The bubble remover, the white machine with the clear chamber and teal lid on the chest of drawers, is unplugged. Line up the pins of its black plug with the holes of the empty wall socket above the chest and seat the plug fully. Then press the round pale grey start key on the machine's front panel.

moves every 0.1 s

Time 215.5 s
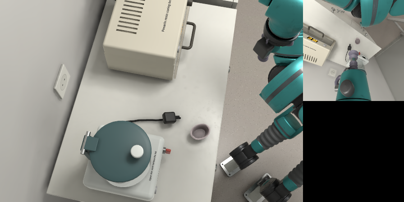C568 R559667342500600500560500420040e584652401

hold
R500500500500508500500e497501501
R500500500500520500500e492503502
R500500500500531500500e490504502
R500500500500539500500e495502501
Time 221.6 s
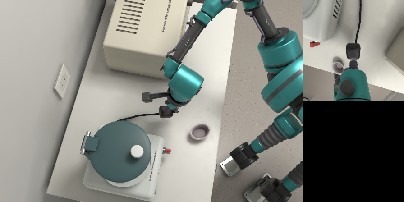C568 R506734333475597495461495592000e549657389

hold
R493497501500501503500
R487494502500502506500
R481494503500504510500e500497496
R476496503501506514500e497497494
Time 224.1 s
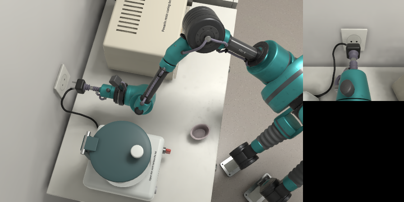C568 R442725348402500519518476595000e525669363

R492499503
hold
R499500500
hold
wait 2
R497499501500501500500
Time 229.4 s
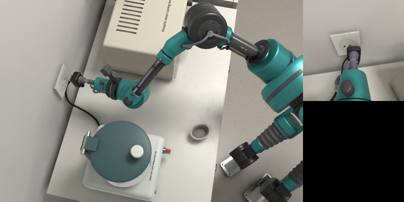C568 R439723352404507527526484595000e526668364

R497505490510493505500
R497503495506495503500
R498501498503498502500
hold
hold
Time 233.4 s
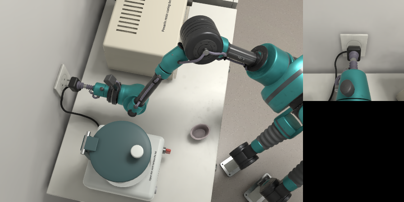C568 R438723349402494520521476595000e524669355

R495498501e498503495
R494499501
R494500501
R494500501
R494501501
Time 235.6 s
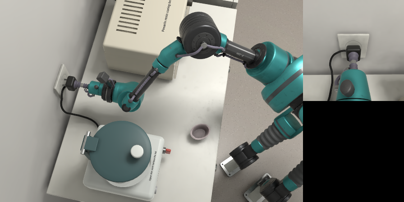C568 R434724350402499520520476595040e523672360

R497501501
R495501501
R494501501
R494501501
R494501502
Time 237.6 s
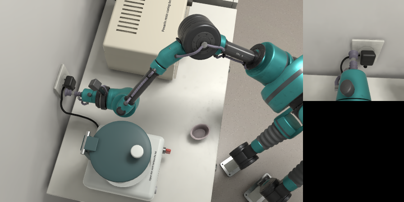C568 R430721342401503516515476596040e523672360

R486501504
R489502503
R493504502
R496507501
R499512500
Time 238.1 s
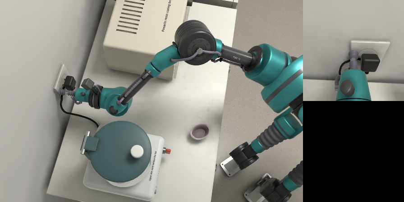C568 R425723343401503515514476596040e521676358

R500515501
R500518502
R500519502e496509493
R500519503e496507487
R500518504e496508489
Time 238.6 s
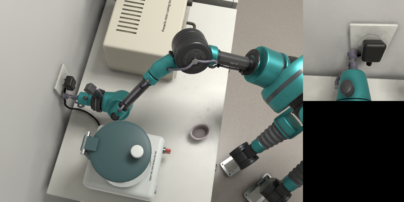C568 R426731343401502515514476596040e519681354

R500517506e497507490
R501515508e498505491
R501511507e499503494
R501509506499500499500e499503498
Re499502499
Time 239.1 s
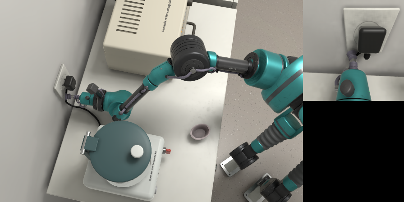C568 R426736345401503515514476596040e518683351

R500504503
hold
hold
R500505502500500498500
R499508500500499497500
R499509499499499497500
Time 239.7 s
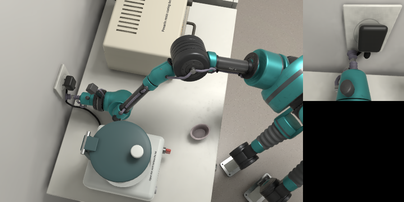C568 R426737345401504515513476596040e518683350

R501510498499499497500
R504508498e501500505
R508504498
R514498499
R517490498
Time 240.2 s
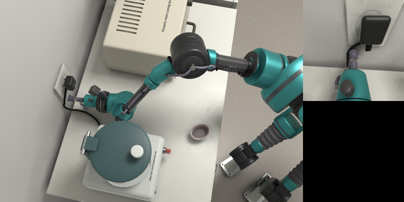C568 R429739344401507513511476596040e518681352

R517485501500502501500
R516482505500503503500e508484514
R512480509501503504500e508487516
R508481510501503503500
R503485509501503503500
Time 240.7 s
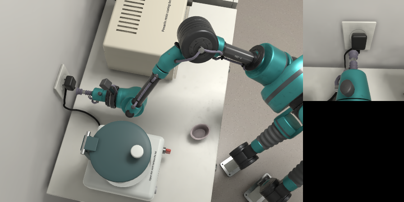C568 R437729347402503518516476596040e522673359

R499489508500503503500
R497494506
R498497503
R499499501
hold
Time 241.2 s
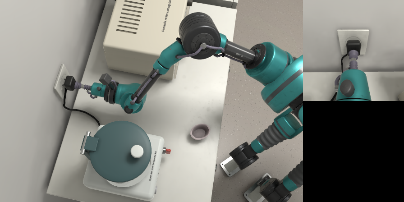C568 R436726350402500520520476595040e523672360

R499500500
hold
hold
hold
R497500501
R493500502
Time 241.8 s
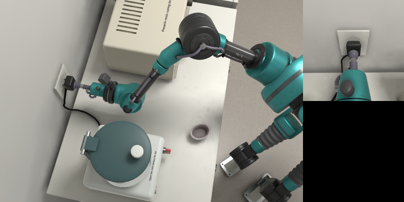C568 R435726350402500520520476595040e523672360

R492500502
R491501501
R490501501
R490501502
R489501502
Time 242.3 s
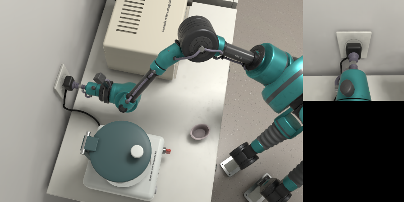C568 R432726350402500520520477595040e522674359

R488502503
R488502503
R488501504
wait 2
R486501505
R483501505
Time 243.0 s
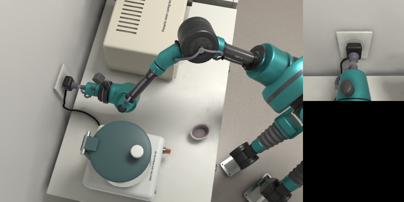C568 R431726350402500520519477595040e521675359

R481501506
R480501506
R480502506
R480502506
hold
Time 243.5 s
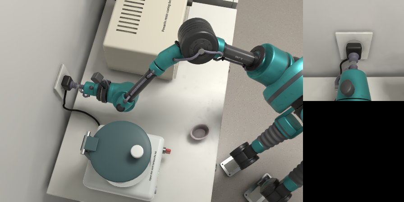C568 R430726351402500520519477595040e521676359

R480501506501501501500
hold
hold
R487501504
R494501502
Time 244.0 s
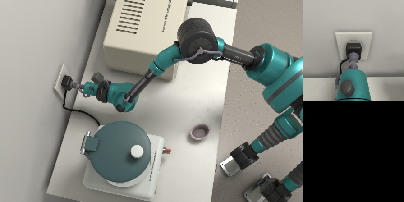C568 R431726351402499520520477595040e521676359

R502501500
R509501499e503493500
R512500498e503493501
R510500498e503494501
R507500499
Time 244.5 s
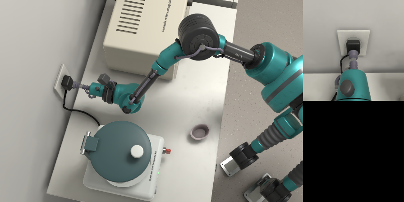C568 R435726350402499521520476595040e523673360

R503500499
hold
hold
hold
R513500497498500499500
R527499493495500497500
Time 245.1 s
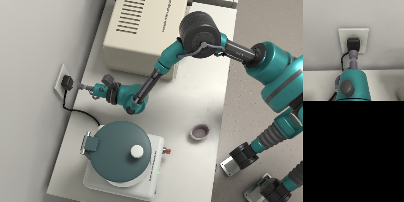C568 R440726349402501521520478596040e523671361

R538498488491501496500e513486521
R544498483488502494500e514488524
R547497480487502493500e514487517
R547497478488501494500e512486509
R546497476489501494500e510488504
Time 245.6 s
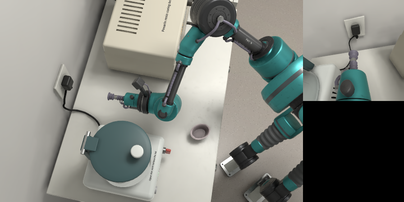C568 R464725339404517521521496598040e530664370

R545497474490501493500e508489500
R545499472490501492500e503497502
R543499469491501493500e497504501
R540501467491501493500e494504491
R538503464491500493500e490507485
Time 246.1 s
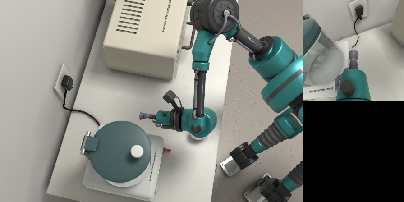C568 R489724323407533518523511597040e531662369

R535505461491499494500e487508478
R532508459491499495500e484512471
R527511456490498496500e484514464
R523514454490496497500e484519463
R517518453489495499500e483528464
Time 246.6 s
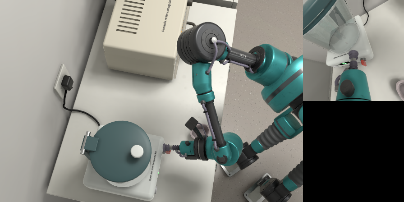C568 R504730300410542507520526595040e523669352

R513521453489495501500e483534466
R508523454488493503500e486536470
R503524456488492504500e488543477
R499523461489493504500
R494520468491494503500
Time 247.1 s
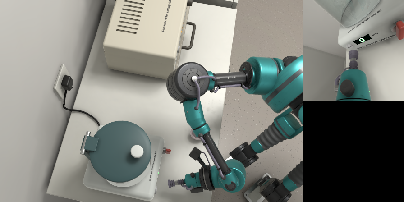C568 R507742277408537488507546589040e517690336

R490515477495496502500e495537500
R488511487e496529505
R491506495
hold
R499501500
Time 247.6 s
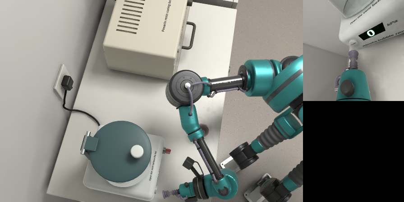C568 R504746272408536485505548587040e516700336

hold
R499500500
R496499501
R491499502e500493503
R489500503e500492504
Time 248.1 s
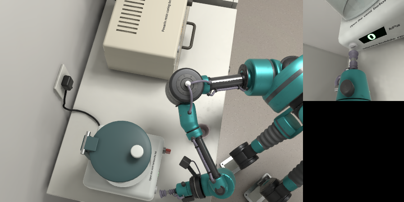C568 R501746272408536485505548587040e516699337

R489500502e499492505
R489500502
R490500503
R493499502
hold
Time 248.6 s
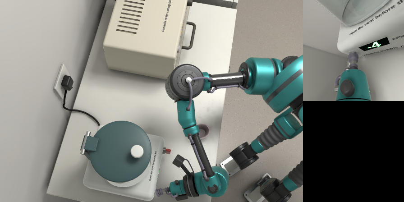C568 R497746273408536485505548588040e515697339

hold
R507499498
R517497497
R526495496e500512493
R532493496e499527496
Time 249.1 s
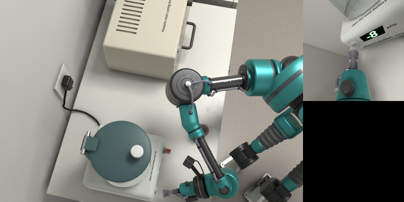C568 R506744272408536485505548587040e516699336

R527493497e499528498
R519494498e500526500
R509496499e501517500
R502499500
hold
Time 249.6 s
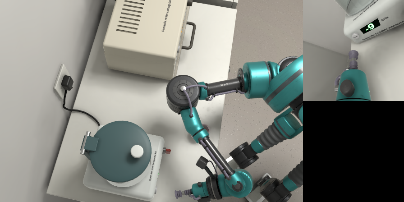C568 R512742271408536485505548587040e516710336

hold
R500500500
hold
hold
hold
hold
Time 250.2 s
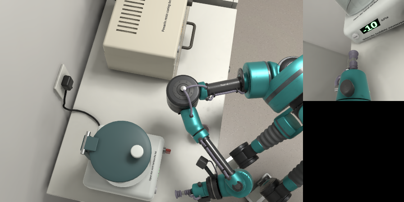C568 R512742271408536485505548587040e516710336

hold
hold
hold
hold
hold
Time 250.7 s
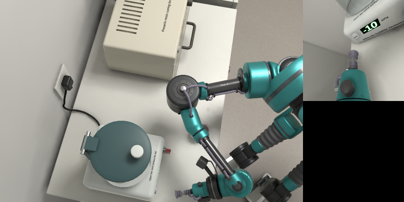C568 R512742271408536485505548587040e516710336

done
